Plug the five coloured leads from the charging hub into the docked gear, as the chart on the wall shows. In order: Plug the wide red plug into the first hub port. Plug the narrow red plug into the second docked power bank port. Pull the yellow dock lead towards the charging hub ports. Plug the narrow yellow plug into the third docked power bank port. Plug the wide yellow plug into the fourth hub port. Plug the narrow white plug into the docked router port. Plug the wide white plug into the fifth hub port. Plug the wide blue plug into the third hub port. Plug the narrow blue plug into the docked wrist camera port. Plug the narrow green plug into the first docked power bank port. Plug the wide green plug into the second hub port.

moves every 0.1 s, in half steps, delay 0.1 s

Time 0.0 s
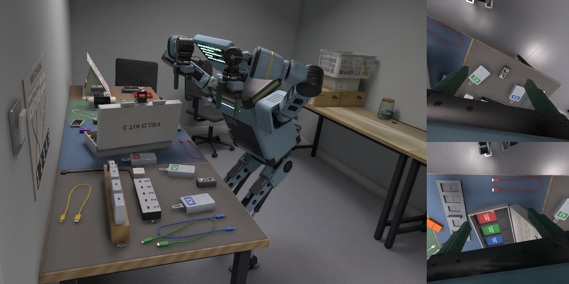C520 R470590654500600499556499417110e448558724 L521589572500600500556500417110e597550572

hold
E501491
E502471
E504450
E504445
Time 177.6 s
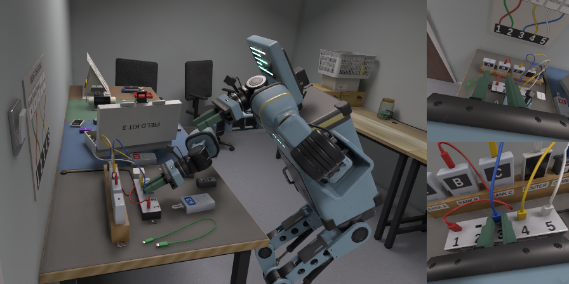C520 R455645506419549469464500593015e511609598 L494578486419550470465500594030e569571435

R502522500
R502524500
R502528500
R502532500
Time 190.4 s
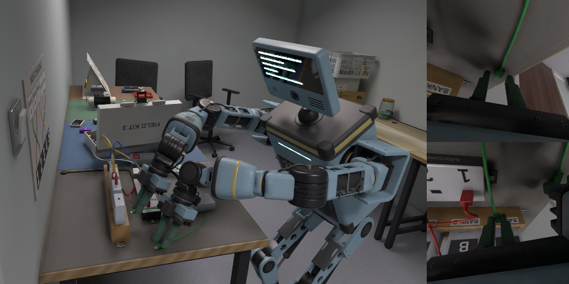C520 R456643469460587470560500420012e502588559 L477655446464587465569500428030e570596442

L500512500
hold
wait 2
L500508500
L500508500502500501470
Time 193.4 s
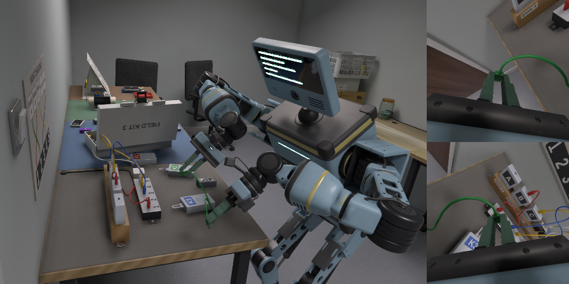C520 R488617487433567468426436522012e502566577 L510626439429564472517555582015e611600412

R513492505439554490500 L539464500541464529500
R513490505439552490500e500510488 L539464500541466529500e537504492
R515488506436552491500e500510488 L539462500543466530500e542502492
R517486507438548492500e498512487 L542460499541468529500
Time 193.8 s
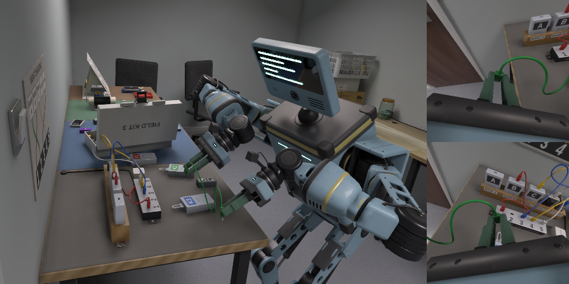C520 R491614489425558468442465574012e501568576 L518618439423556471483527595015e620602410

R518486508447538492500 L536466498533476524500
R517486510457530494500 L527474497525482517500
R510492506476516498500 L515488497516490509500
hold
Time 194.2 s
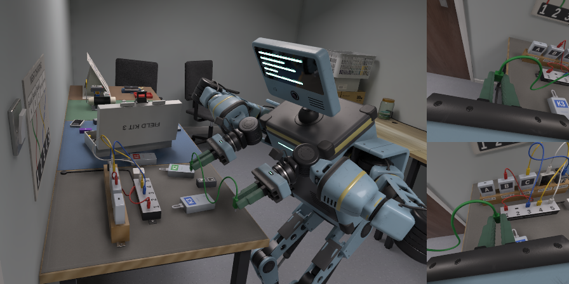C520 R494611491420551469463499593012e500571573 L525611438419550469465501594015e627603408

L498500499
hold
hold
hold
R468506479500502500500 L486520504
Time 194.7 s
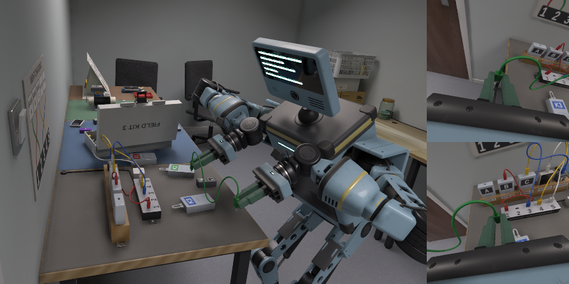C520 R494611491419550469464500593012e500571573 L526611438419550469464500593015e628603408

R436514458 L472538504
R419520448e497522485 L463548504
R417518445e499522481 L463550504499500502500
R417516445e502526473 L465550505
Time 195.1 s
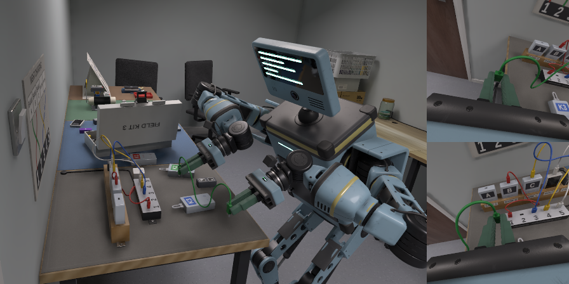C520 R483614483419550470465500594012e500575570 L520618439419550469464500593015e624607409

R417516445e504528470 L464550507
R417518452 L464552507
R418516457 L465548505
R415512462 L479530504
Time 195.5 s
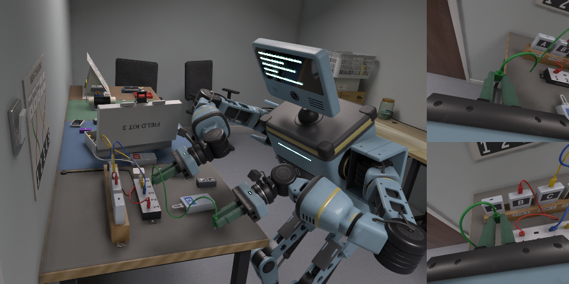C520 R465618471419550470465500594012e501581564 L512629440419549469464500593015e618613411

R417506468 L495510501
R430502473
R449500480
R471498490
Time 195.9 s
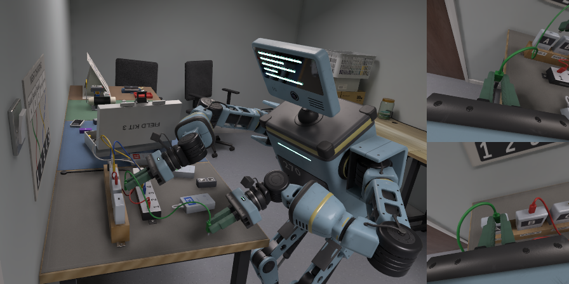C520 R448620464419550470465500594012e503587557 L510633440419549469464500593015e615615411

R490498497
hold
hold
hold
hold
